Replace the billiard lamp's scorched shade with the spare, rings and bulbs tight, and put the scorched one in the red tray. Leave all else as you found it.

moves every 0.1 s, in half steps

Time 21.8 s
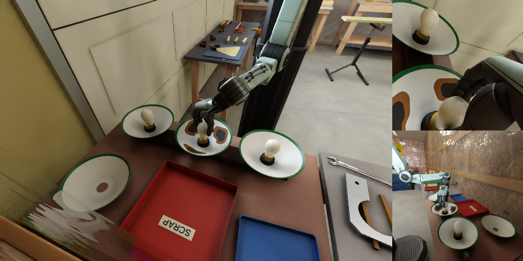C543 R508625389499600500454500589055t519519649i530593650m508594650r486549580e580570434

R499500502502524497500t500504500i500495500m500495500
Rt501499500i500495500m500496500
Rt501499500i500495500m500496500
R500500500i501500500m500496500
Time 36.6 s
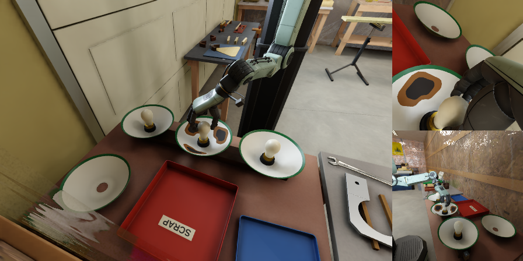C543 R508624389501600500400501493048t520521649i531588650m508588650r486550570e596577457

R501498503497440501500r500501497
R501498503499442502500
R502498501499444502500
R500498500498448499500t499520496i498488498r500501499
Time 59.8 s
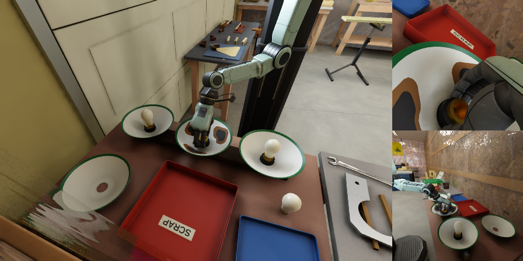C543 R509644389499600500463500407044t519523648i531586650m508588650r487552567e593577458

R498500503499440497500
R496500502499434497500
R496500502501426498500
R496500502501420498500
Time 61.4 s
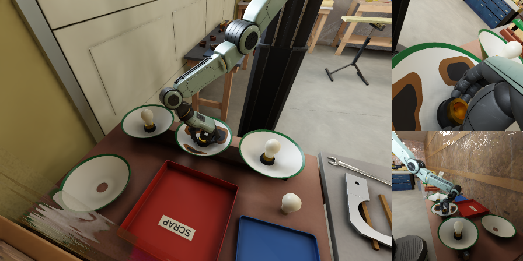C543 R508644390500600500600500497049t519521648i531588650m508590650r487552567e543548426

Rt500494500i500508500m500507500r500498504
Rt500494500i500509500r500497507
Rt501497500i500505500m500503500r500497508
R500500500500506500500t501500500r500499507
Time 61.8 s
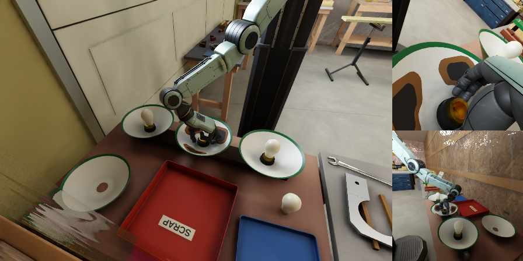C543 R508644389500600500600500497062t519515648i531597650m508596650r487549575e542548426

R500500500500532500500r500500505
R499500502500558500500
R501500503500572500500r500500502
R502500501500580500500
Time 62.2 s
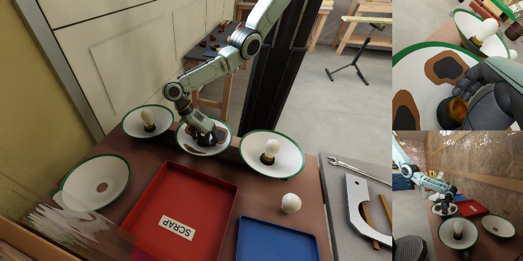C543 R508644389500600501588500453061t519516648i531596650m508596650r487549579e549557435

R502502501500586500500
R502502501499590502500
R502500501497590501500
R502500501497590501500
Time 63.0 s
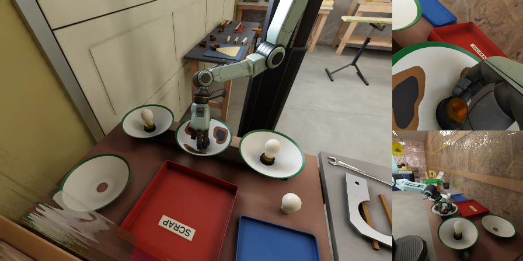C543 R508644389501600500480500402061t519516648i531596650m508596650r487549580e584575455

R502502501499564502500
R500500500501560503500
R501500498501554503500
R501500498499550502500
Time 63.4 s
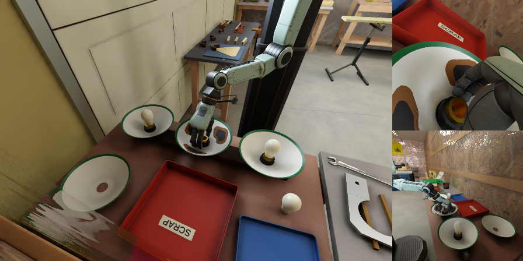C543 R508644389500600500440500420061t519516648i531596650m508596650r487549580e595577459

R500502500500548500500
R500500500502548501500
R500500500502546501500
R500500500499546502500
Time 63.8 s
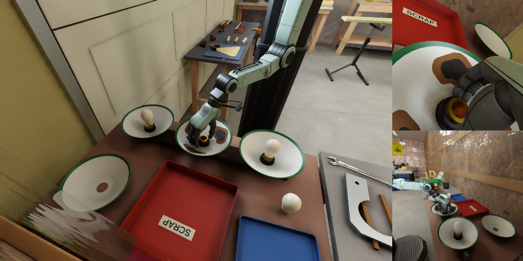C543 R508644389500600500415500447061t519516648i531596650m508596650r487549580e599577461

R500500500500546500500
R500500500500546500500
R501500498500548500500
R501500498500552500500
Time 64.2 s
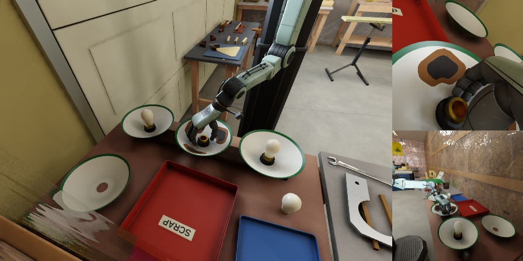C543 R508644389500600500402500481061t519516648i531596650m508596650r487549580e599577460

R500500500502556501500
R500500500502560501500
R499500497500564500500
R501500498501570498500
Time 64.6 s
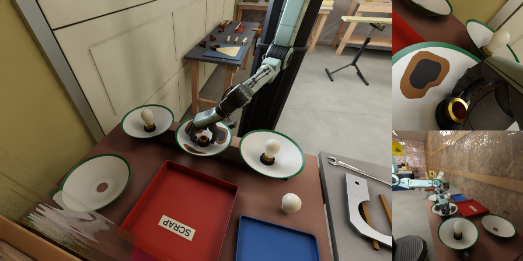C543 R508644389500600500404500528061t519516648i531596650m508596650r487549580e594576453

R500500500501574498500
R498500499501580498500
R500502500501586498500
R501500498501588498500
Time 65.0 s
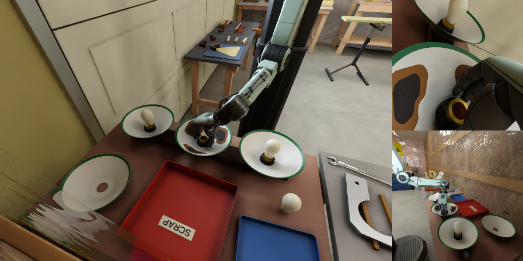C543 R508644390499600500439500579061t519516648i531596650m508596650r487549580e583572438

R501500498499588497500
R500500500499586497500
R499500502500586496500
R500498500500586496500
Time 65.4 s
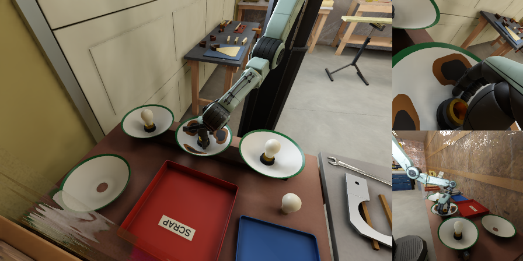C543 R508644389499600500501500600061t519516648i531596650m508596650r487549580e568562422

R500498500499582497500t500502500i500498500m500498499
R500500500499576497500t500505500i500495500m500494499
R500500500499566497500i500495500m500495500
R500498500499538497500t500504500i500495500m500495500
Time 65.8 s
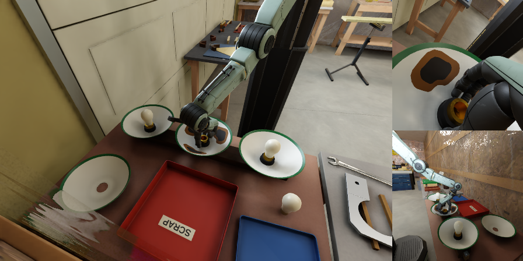C543 R508644389499600501551500586052t520520648i531592650m508591650r487549580e552548413

Rt500504500i500495500m500496500
R503500499498502499500i500495500m500495500
Rt500499500i500495500m500500501
Ri500498500
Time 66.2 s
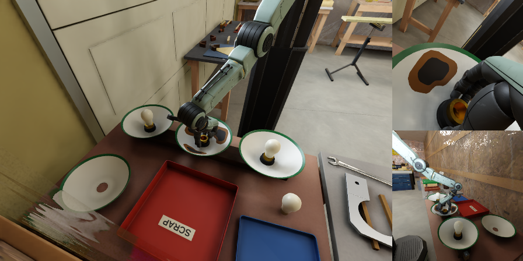C543 R508644390500600501553500585049t520520649i531587650m508589651r487549580e551547413

R500500500498496499500t500511498i499496499m500495498r500500499
R498500499498472499500t501522497i499491498m499490497r500500496
R501500498500446500500t502529494i498486497m499486496
R501500498500430500500m499486496r500500496
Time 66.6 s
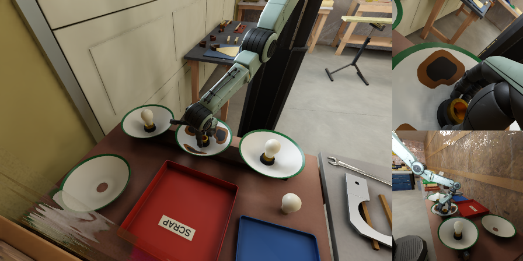C543 R508644389500600500527500596045t521523649i531586650m508588650r487549576e556552415

R502500501500422500500t501528493i498484496m500485495r500500497
R502500501499418502500r500500497
R502500501499416502500r500501497
R502500501502412501500
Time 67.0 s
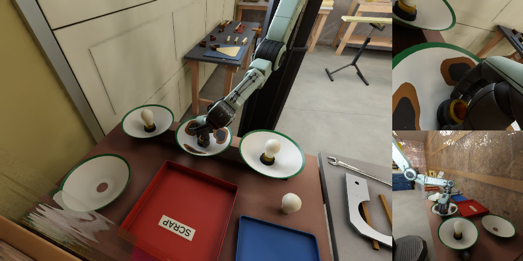C543 R508644389501600499465501594044t520523649i531586650m508588650r487549572e572565426

R502500501501410503500i499485497m500486496r500501497
R502500501499412502500
R503500502499412502500r500501497
R502500504499416502500
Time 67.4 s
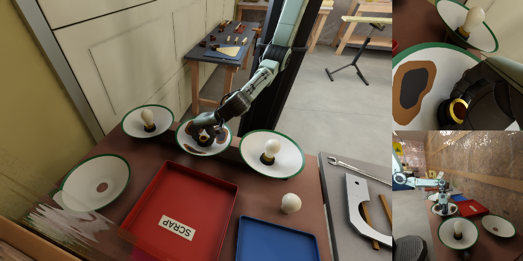C543 R508644389501600500414501551044t521523649i532586650m509588650r487550569e587574443

R501500503499422502500
R501500503499426502500r500501499
R501500503499432502500
R501500503500438500500
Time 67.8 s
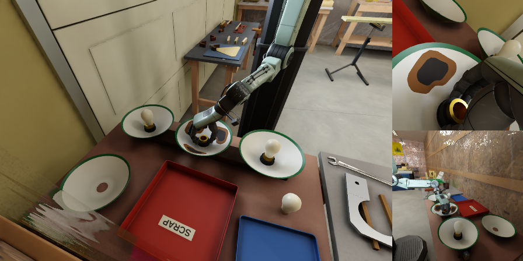C543 R508644389501600500400501500044t521523649i532586650m509588650r487552568e596577456

R500500504500442500500
R500500504497446501500
R500500504497450501500
R500500504499452502500
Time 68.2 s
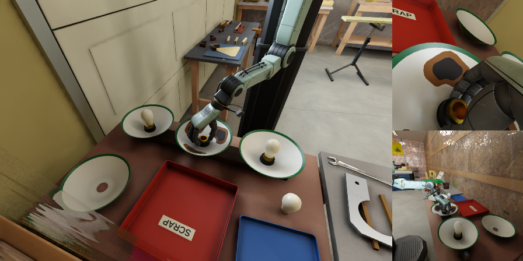C543 R508644389500600500408500460044t521523649i532586650m509588650r487552568e599577461

R500500504500454500500
R498500503498454499500
R498500503498454499500
R498500503500452500500
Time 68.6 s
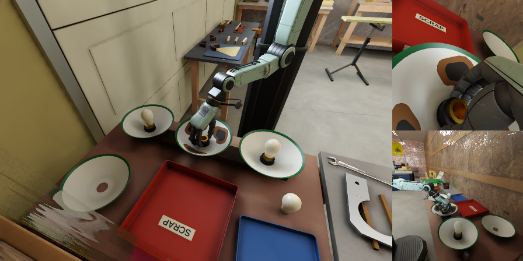C543 R509644389500600500428500430044t521523649i532586650m509588650r487552568e599577461

R498500503500452500500
R498500503500450500500
R498500503500446500500
R498500503498442499500t499528493
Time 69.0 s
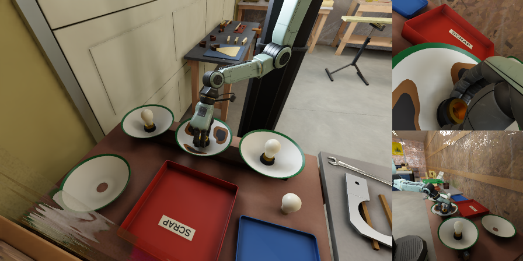C543 R509644389500600500461500408044t521524649i532586650m509588650r487552568e593577459

R498500503499438497500
R496500502501432498500
R496500502500426500500
R496500502498422499500
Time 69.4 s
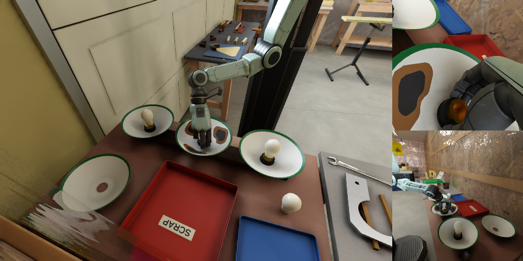C543 R509644389500600500514500401044t520524649i532586650m509588650r487552568e580574454

R496500502499416497500
R494500501501412498500
R496500500501408498500
R496500500500408500500
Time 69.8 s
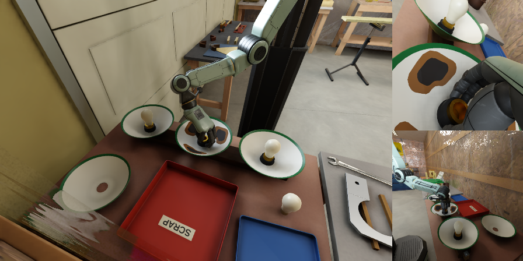C543 R509644389500600500573500432044t520524648i532586650m509588650r487552568e560565444

R496500500500412500500
R497500501501416498500t500524495i498487497m499487497
R497500498501422498500t500510499i499495499m500495499
R497500498500430500500t501500500i500501500m501500500
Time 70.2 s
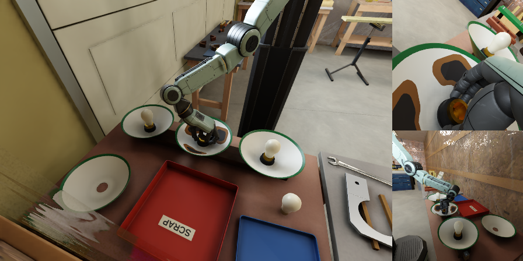C543 R508643389500600499599499487046t520523649i532587650m509589650r487552568e545552430

R498500499500454500500t500499500m500501500
hold
Rt499499500i500500499m500501500
Rt499498500i500502500m500502500
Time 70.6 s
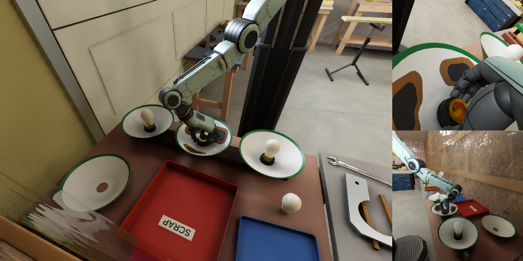C543 R508643389501600499600499501049t520521649i532589650m509591650r487552568e542547425

Rt499494500i500507500m500506500r500499502
R500500500502504501500t499493500i499509500m500506499r500498506
R500500500502526501500t500496500i499506500m500504499r500499506
R500500500500552500500t500499500i499502500m499501500r500499507
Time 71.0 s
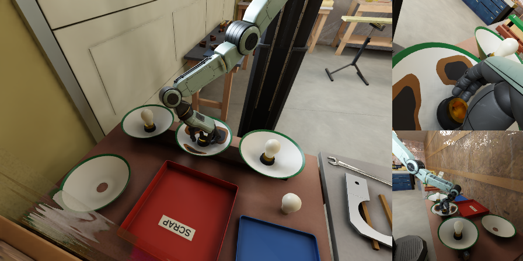C543 R508644389500600500599500486062t519515649i531597650m509597650r487550573e543549427

R502500501500570500500t500501500r500499506
R501500503500580500500i500499500r500499505
R502500501498584499500r500499503
R501500498497586501500
